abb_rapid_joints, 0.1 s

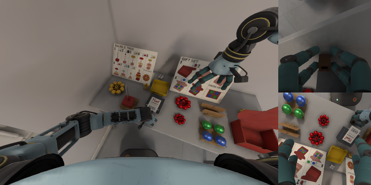R joints -11 127 18 118 -56 77 124, 393 -302 387, 0 0 -100, 0 100 0, 112, tips 19 -66 131, 19 66 131, -19 66 131, -19 -66 131. L joints 39 11 -86 91 29 -71 -50, 365 -80 28, 23 -21 -95, 68 73 0, 18, tips 19 17 131, 19 -17 131, -19 -19 132, -19 19 132. Torso joints 770. Base. Head 0 54. Camera 126 -2 700, 58 0 -81, 0 -100 0
T_ROB_R: MoveAbsJ [-11.2,127.1,18.4,118.4,-55.6,76.9,124.1], vmax, fine, tool0;
T_ROB_R: g_MoveTo 111.7;
T_ROB_R: Set_thumb [18.6,-65.8,131.2];
T_ROB_R: Set_index [18.6,65.7,131.2];
T_ROB_R: Set_middle [-18.6,65.7,131.2];
T_ROB_R: Set_ring [-18.6,-65.7,131.2];
T_ROB_L: MoveAbsJ [39.4,11.0,-86.0,90.9,28.6,-70.6,-50.1], vmax, fine, tool0;
T_ROB_L: g_MoveTo 18.1;
T_ROB_L: Set_thumb [18.6,17.3,131.1];
T_ROB_L: Set_index [18.6,-17.1,130.9];
T_ROB_L: Set_middle [-18.6,-19.1,132.3];
T_ROB_L: Set_ring [-18.6,19.2,132.1];
Set_torso [770.0];
Set_base [0.0,0.0,0.0];
Set_head [0.0,54.3];

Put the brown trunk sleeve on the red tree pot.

T_ROB_L: MoveAbsJ [40.8,13.1,-84.5,98.3,29.9,-76.3,-48.4], vmax, fine, tool0;
T_ROB_L: g_MoveTo 18.5;
T_ROB_L: Set_thumb [18.6,17.1,130.8];
T_ROB_L: Set_index [18.6,-17.1,131.3];
T_ROB_L: Set_middle [-18.6,-14.1,131.3];
T_ROB_L: Set_ring [-18.6,14.3,131.1];
Set_base [0.0,0.2,0.0];
